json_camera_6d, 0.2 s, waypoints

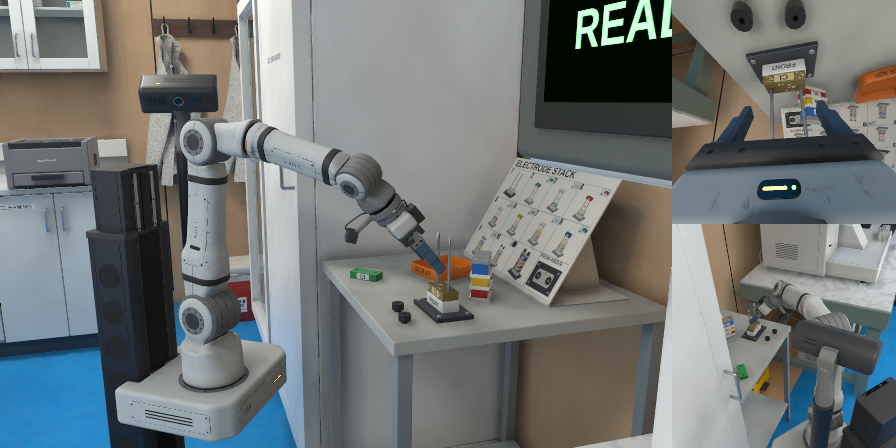R 188 71 1154, 64 72 26, -16 -21 96, 92. Base. Camera 430, -2 -98 -21
{"arm": {"position": [0.188, 0.071, 1.154], "rotation": [-0.747, 0.664, 0.016, -0.164, -0.208, 0.964], "gripper": 0.092}, "base": [0.000, 0.000, 0.000]}

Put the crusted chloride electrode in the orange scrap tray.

{"arm": {"position": [0.207, 0.118, 1.171], "rotation": [-0.735, 0.676, -0.051, -0.252, -0.203, 0.946], "gripper": 0.092}, "base": [0.000, 0.000, 0.001]}
